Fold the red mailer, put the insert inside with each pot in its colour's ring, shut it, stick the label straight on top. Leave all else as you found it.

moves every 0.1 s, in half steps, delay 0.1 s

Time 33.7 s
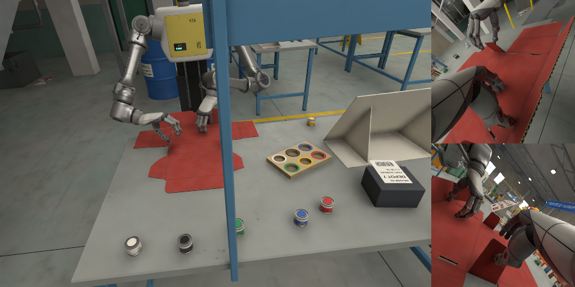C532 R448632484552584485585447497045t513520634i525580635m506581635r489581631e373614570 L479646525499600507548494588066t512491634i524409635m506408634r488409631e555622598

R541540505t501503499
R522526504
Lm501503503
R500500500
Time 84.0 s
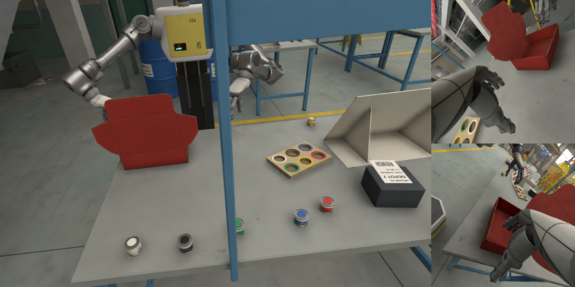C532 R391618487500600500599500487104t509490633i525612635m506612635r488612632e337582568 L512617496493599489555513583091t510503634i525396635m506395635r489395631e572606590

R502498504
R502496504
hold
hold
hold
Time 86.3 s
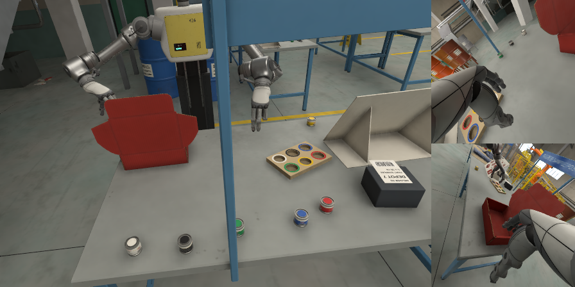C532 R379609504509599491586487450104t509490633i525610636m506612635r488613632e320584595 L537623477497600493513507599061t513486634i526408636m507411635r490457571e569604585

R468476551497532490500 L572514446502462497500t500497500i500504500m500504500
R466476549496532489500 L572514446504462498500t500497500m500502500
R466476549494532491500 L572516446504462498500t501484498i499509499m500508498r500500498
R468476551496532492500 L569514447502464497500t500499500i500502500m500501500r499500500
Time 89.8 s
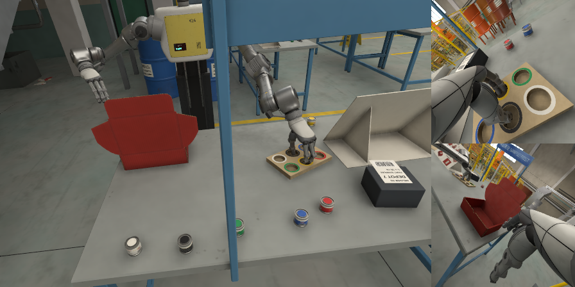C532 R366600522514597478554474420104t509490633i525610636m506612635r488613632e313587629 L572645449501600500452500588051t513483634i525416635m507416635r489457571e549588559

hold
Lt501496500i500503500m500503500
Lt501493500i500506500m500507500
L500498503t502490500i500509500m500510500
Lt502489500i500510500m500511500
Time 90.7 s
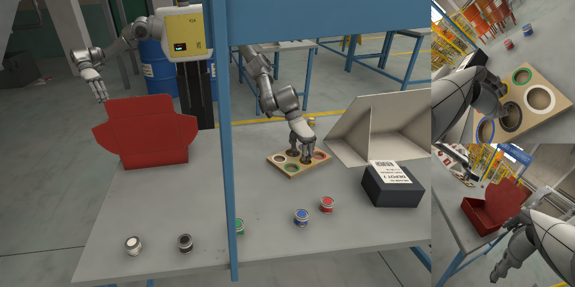C532 R366600522514597478554474420104t509490633i525610636m506612635r488613632e313587629 L572645449501600500452500588022t515469635i526431636m507431636r489457571e549588559

Lt501486495i499503498m499506496r500500497
Lt502479492i498507496m499509495
Lt502480493r500500497
Lt502480494i499511497m500512496r500500497
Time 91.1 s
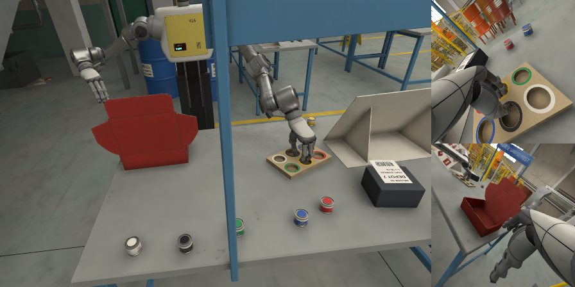C532 R366600522514597478554474420104t509490633i525610636m506612635r488613632e313587629 L572645449501600500452500588020t516467634i526431635m507431635r489457569e549588559

Lt501480494r500500497
Lt501480494r500500497
Lt502479493i498510497r500499497
L499478504t502479493i498509497r500499497
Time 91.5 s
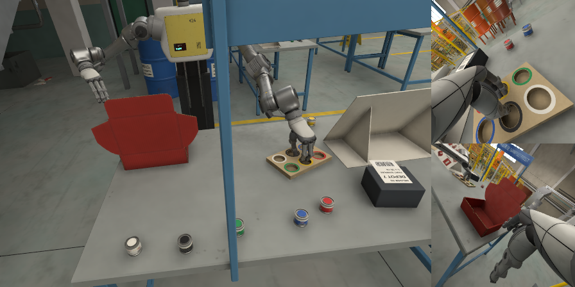C532 R366600522514597478554474420104t509490633i525610636m506612635r488613632e313587629 L572645449501600500452500588020t516468634i526432635m507432635r489457565e549588559

L492436507500502500500t502479493r500499497
L474416515500508500500t502479493r500499498
L442430532500516500500t502479493r500499498e529522529
L416458547502520501500t502479493r500499499
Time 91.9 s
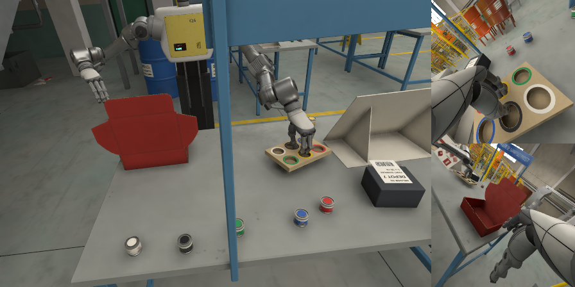C532 R366600522514597478554474420104t509490633i525610636m506612635r488613632e313587629 L569635450501600500454501589020t516468634i525432635m507432636r489455561e553590561

L405474552502522501500t502479493r500499499
L402480552502520501500t502479493
L402484552502520501500t502479493
L399486552503518502500t502479493
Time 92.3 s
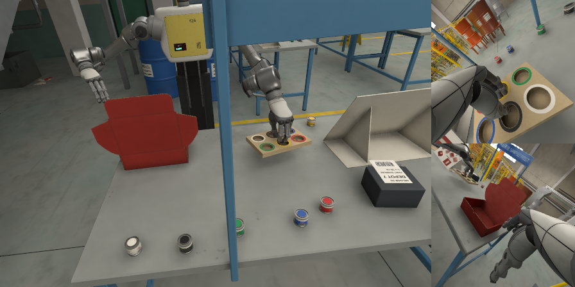C532 R366600522515597478554474420104t509490633i525610636m506612635r488613632e313587629 L550628460501600499468501595020t516468634i525432635m507432636r489454560e555599569

L400486551503518502500t501479493
L400486551502516501500t501479493e480522510
L400486548502514501500t501479493e475518507
L398486547502514501500t501479493e467516501
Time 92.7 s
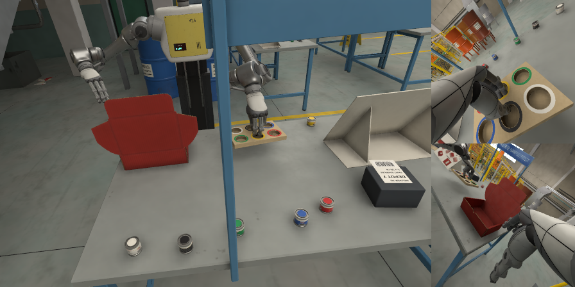C532 R366600522515597478554474420104t509490633i525610636m506612635r488613632e313587629 L529625470501600499480501598020t516468634i525432635m507432636r489454560e552606574

L396486543502512501500t501479493e461514496
L395486542503512500500t501479493
L396482537503510500500t501479493
L395480532502508501500t501479493
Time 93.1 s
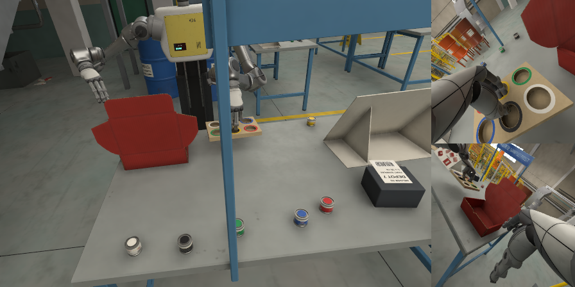C532 R366600522514597478554474420104t509490633i525610636m506612635r488613632e313587629 L507623479501600499488501599020t516468634i525432635m507432636r489454560e545609574

L394480526502508501500t501479493
L392480522502508501500t501479493e440492473
L392480515t501479493e458474462
L392478508500504500500t501479493e475450449
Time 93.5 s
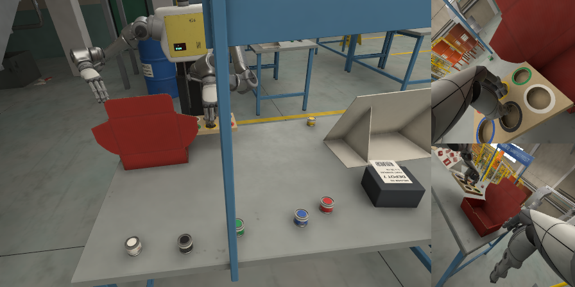C532 R366600522514597478554474420104t509490633i525610636m506612635r488613632e313587629 L484619485501600500494500600020t516468634i525432635m507432636r489454560e533610571

L393478501t501479493e478434442
L394480496t501479493m499511495e471426439
L393482491t501479493e462420437
L393484483t501479493e448416442
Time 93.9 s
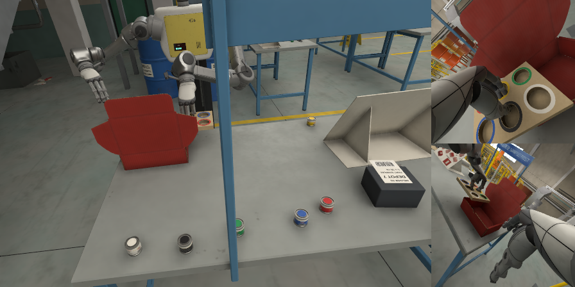C532 R366600522514597478554474420104t509490633i525610636m506612635r488613632e313587629 L461615485502600500496500600020t516468634i525432635m507432636r489454560e527597559

L395488477500498503500t501479493e426432458
L402502475t501479493e411458479
L415528477499496502500t501479493e412482498
L442536485t501479493e435494504
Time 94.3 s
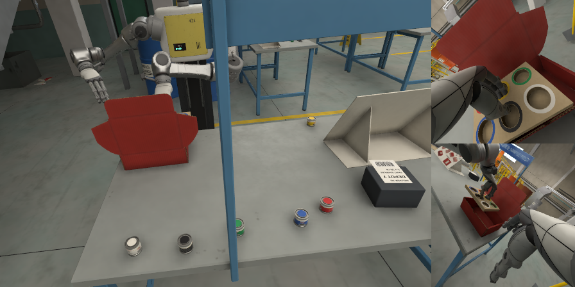C532 R366600522514597478554474420104t509490633i525610636m506612635r488613632e313587629 L439614481502600501494499600020t516468634i525432635m507432635r489454560e512583550

L473520493t501479493
Lt501479493
L503498502t501479493
Lt501479493
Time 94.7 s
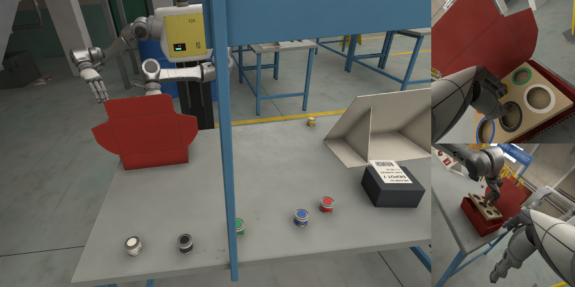C532 R366600522514597478554474420104t509490633i525610636m506612635r488613632e313587629 L430619478502600501493500600020t516468634i525432635m507432635r489454560e503582551

L500512497499500502500t501479493
L498538486t501479493
L500562480t501479493
L502572487t501479493
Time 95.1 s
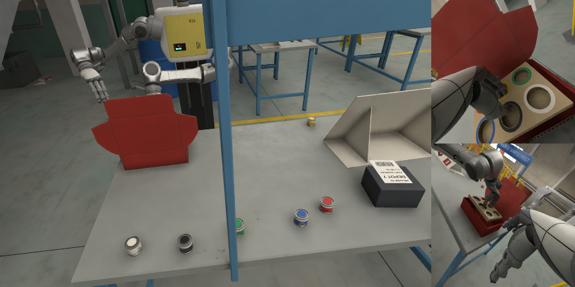C532 R366600522514597478554474420104t509490633i525610636m506612635r488613632e313587629 L430623477501600500493500600020t516468634i525432635m507432635r489454560e502584552

L504572495t501479493
L503568500t501479493e492508507
L504556501t501479493e497496498
L504540501t501479493
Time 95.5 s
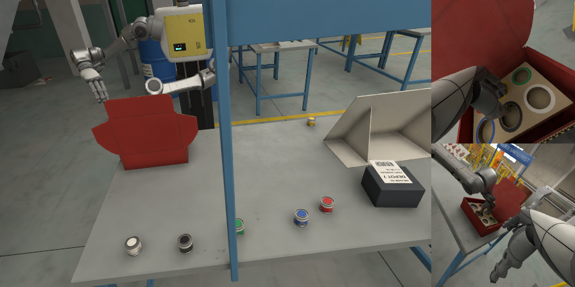C532 R366600522514597478554474420104t509490633i525610636m506612635r488613632e313587629 L430638475501600501493500600020t516468634i525432635m507432635r489454560e500587554

L503526502t501479493
L502512504t501479493
Lt501479493
Lt500479493
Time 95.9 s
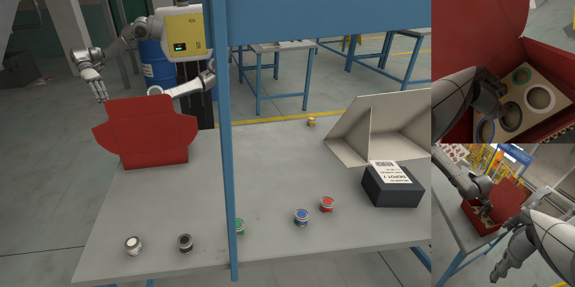C532 R366600522514597478554474420104t509490633i525610636m506612635r488613632e313587629 L430645475501600500493500600020t516468634i525432635m507432635r489454560e500588555

L502500501t500480493
Lt500480493
Lt500479493
Lt500488497i499505499m500506498
L502498504t500499500i500501500m500501500
L502496504t500501500i500499500m500499500
hold
L502496501t500501500i500499500m500499500
L502494501i500499500m500499500
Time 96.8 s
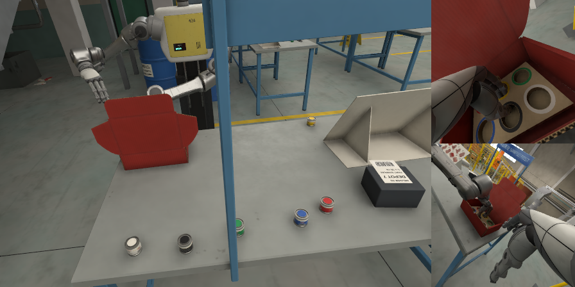C532 R366600522515597478554474420104t509490633i525610636m506612635r488613632e313587629 L430645475501600500493500600023t515470634i525430635m507430635r489454560e500588555

Lt499504500i500496500m500496500
L502494504t499507500i500492500m500492500r500502505
L502484504t498510500i500489500m500489500r500503507
L502462501t498509500i500489500m500489500r500503507
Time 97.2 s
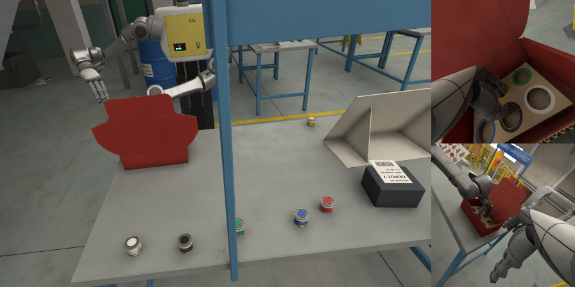C532 R366600522514597478554474420104t509490633i525610636m506612635r488613632e313587629 L430644475501600500493500600031t515474634i525426635m507426635r489454561e500588554

L502456501r500501506
L503472502i500497500
Lr500499503
hold
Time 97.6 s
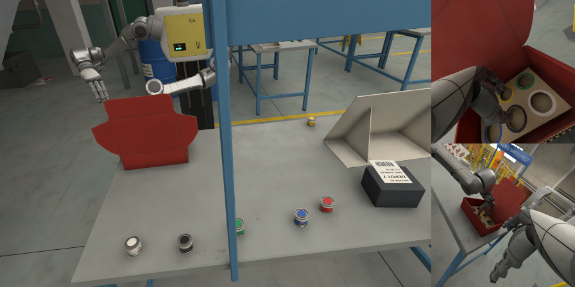C532 R366600522514597478554474420104t509490633i525610636m506612635r488613632e313587629 L430637475501600500493500600051t513482634i526415635m507415635r489457570e501586553

L500498503
L500476503t500503500i500498500m500498500
L502432504t499504500i500496500m500496500e506470482
L521412508e528468479
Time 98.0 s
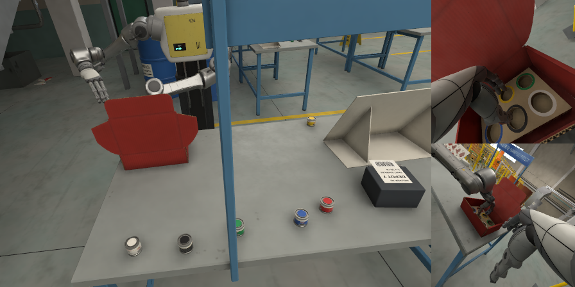C532 R366600522515597478554474420104t509490633i525610636m506612635r488613632e313587629 L430636475501600500493500600052t513483634i526415635m507415635r489456571e501585553

L559428518e563486485
R503498502 L591456528e591506495
L608480532
L611492532
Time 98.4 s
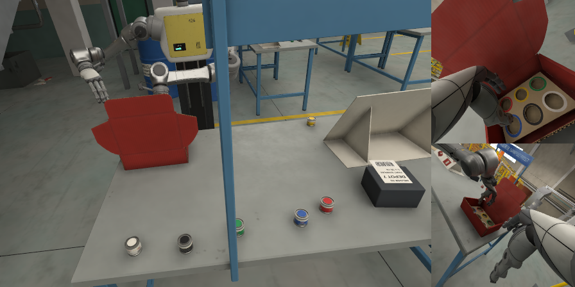C532 R366600522515597478554474420104t509490633i525610636m506612635r488613632e313587629 L440621478501600499493501600059t512486634i526412635m507411635r489456571e515583550

L611498532
L612500530e598514525
L612502530e597508530
L615506530e596508536
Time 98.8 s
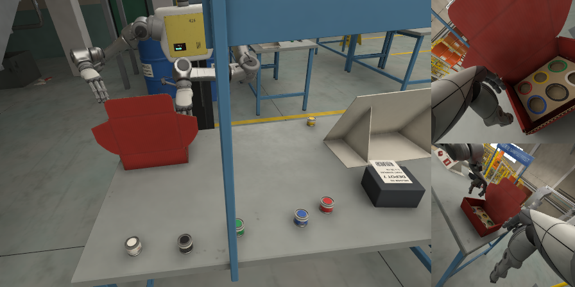C532 R366600522515597478554474420104t509490633i525610636m506612635r488613632e313587629 L463620484500600499493501600059t512487634i526412635m507411635r489456571e537588555

L615506530e594506542
L613506529503498500500e590504546
L612506530e588498550
L612508530e588496555
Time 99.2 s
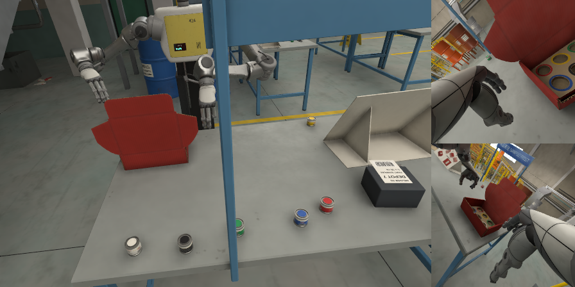C532 R366600522515597478554474420104t509490633i525610636m506612635r488613632e313587629 L487622489501600499493501600059t512487634i526412635m507411635r489456571e558589564

L611508527e585492557
L611508527e579488561
L611508527e579482565
L611508527
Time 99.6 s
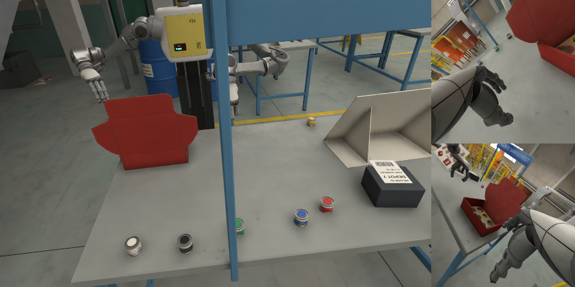C532 R366600522515597478554474420104t509490633i525610636m506612635r488613632e313587629 L510624495501600500492500600059t512487634i526412635m507411635r489456571e577588576

L611510527
L609510528
L610508526
L610508526e555464568
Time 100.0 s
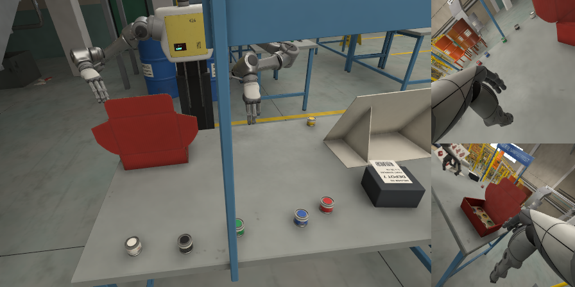C532 R366600522515597478554474420104t509490633i525610636m506612635r488613632e313587629 L533626500501600500492500600059t512487634i526412635m507411635r489456571e592583591

L610510526e550460567
L609510528e543460564
L609510528e538458563
L610508526
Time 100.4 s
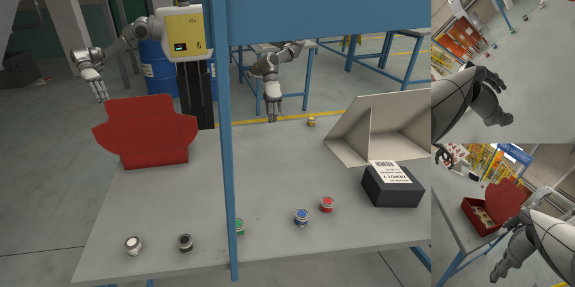C532 R366600522515597478554474420104t509490633i525610636m506612635r488613632e313587629 L557628506501600500493500600059t512487634i526412635m507411635r489456571e603575606

L609510528
L609510528
L609508528
L609506528499498502500
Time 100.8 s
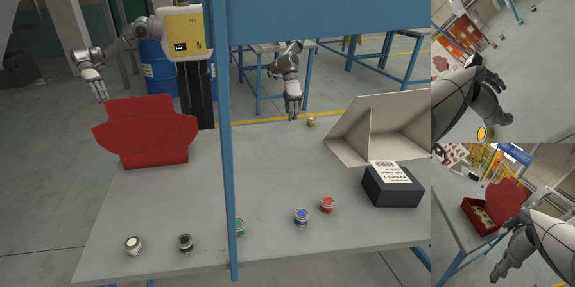C532 R366600522514597478554474420104t509490633i525610636m506612635r488613632e313587629 L580630511501600501493500600059t512487634i526412635m507411635r489456571e609566618

L609506531
L588504525
L545500513
hold
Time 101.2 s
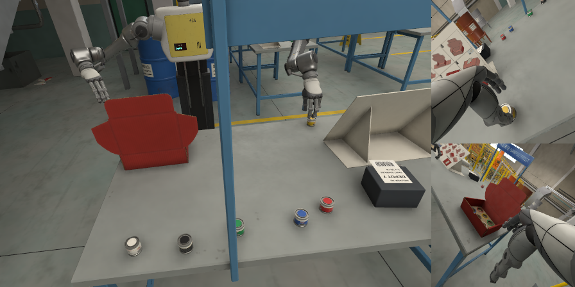C532 R366600522514597478554474420104t509490633i525610636m506612635r488613632e313587629 L602632516499600500492500600059t512487634i526412635m507411635r489456571e612557626

hold
hold
hold
hold
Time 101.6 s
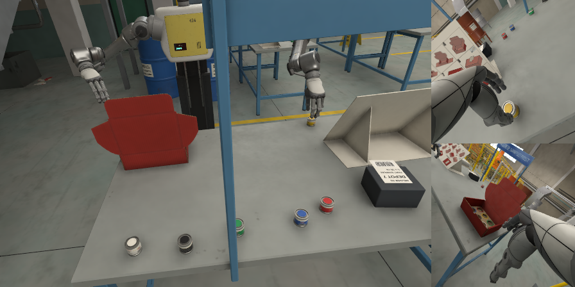C532 R366600522514597478554474420104t509490633i525610636m506612635r488613632e313587629 L603632516500600500492500600059t512487634i526412635m507411635r489456571e612557626

L497498500
hold
hold
hold
L509524504t501496500i500503500m500503500
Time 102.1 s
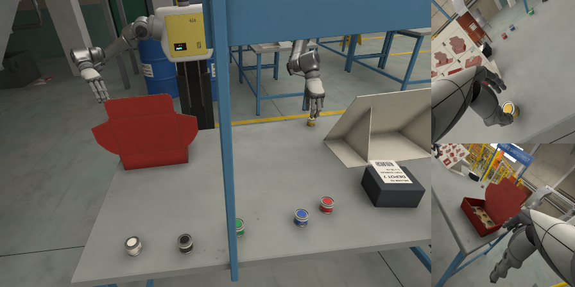C532 R366600522514597478554474420104t509490633i525610636m506612635r488613632e313587629 L603632516500600500492500600059t512487634i526412635m507411635r489456571e612557626

L517548507t501493500i500507500m500507500
L514552505t502490500i500510500m500510500
L505540504t502489500i500511500m500511500
L500520503t502490500i500510500
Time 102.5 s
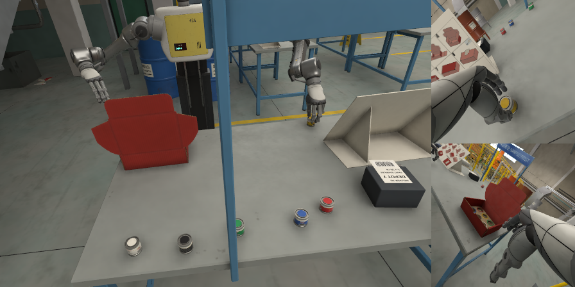C532 R366600522514597478554474420104t509490633i525610636m506612635r488613632e313587629 L606641517500600500492500600043t514479634i526420635m507420635r489456571e611562626

Lt500496499i500502500m500503499
Lt500491498i499503499m499505498r500500497
L499498502t501484496i499506498m499508497
Lt501484496i499507498r500500497
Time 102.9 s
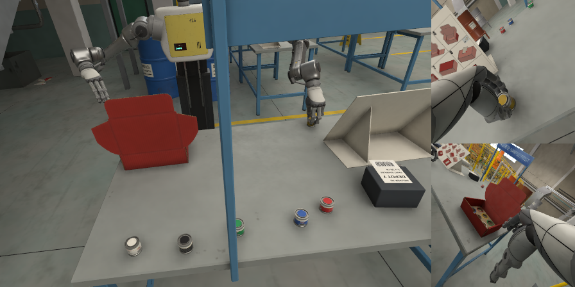C532 R366600522514597478554474420104t509490633i525610636m506612635r488613632e313587629 L605643517500600500492500600034t515474634i525425635m507423635r489456570e611564626

Lt501482495i499509498m500511497r500500497
Lt501486497i499507499m500509498r500500497
Lt500489498i500506499m500508498r500500497
L497490500t500489498r500499497
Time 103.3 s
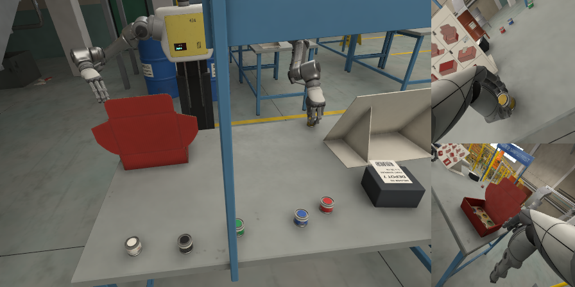C532 R366600522514597478554474420104t509490633i525610636m506612635r488613632e313587629 L605643517500600500492500600033t515473634i525425635m506424635r489456566e611564626

L487458501498502499500t500488498r500499497e507466498
L472424501498506499500t500488497i499505499r500499497e510446503
L439428502498512499500t500486497r500499497
L407452501497516498500t500485496i499506498m500508497
